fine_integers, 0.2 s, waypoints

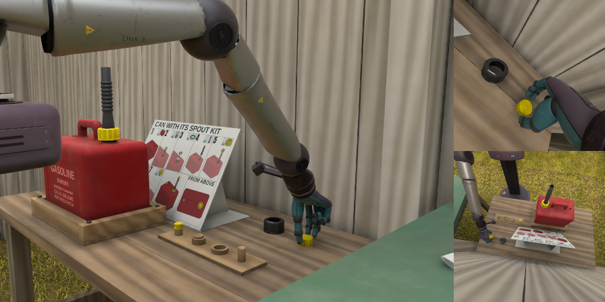R 743 -158 24, 0 0 -100, 100 -1 0, 47, tips 15 16 124, 24 77 125, 6 78 125, -10 40 66, -21 39 59. Base. Camera -177 -590 390, 80 58 -16, 59 -81 0
74280,-15776,2425,-22278,-22137,42,4696,1517,1576,12424,2364,7748,12537,601,7797,12504,-973,3984,6584,-2110,3892,5925,0,0,0

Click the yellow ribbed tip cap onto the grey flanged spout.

74229,-15770,1829,-22291,-22142,34,4706,1528,1559,12424,2362,7767,12539,598,7814,12509,-976,3988,6561,-2085,3893,5925,5,7,5
